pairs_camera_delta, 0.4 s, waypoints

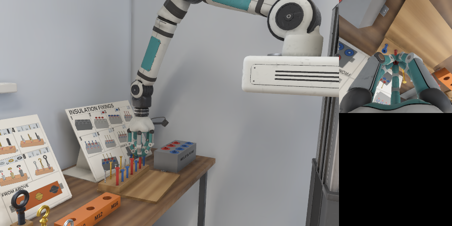R -115 157 1135, -3 99 15, -62 10 -78, 11, tips 0 -12 146, 12 -4 147, 9 12 146, -8 11 147, -13 -4 146. Base. Camera 432, 3 -99 -15

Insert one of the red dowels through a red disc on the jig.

position x=+0 y=-12 z=-2 rotation rx=+0.0 ry=-0.1 rz=+0.0 grip=-11 thumb thumb_x=+0 thumb_y=+7 thumb_z=-4 index index_x=-12 index_y=+4 index_z=-7 middle middle_x=-6 middle_y=-8 middle_z=-5 ring ring_x=+8 ring_y=-11 ring_z=-7 little little_x=+11 little_y=+4 little_z=-6 | base forward=+0 left=+0 turn_left=+0.0
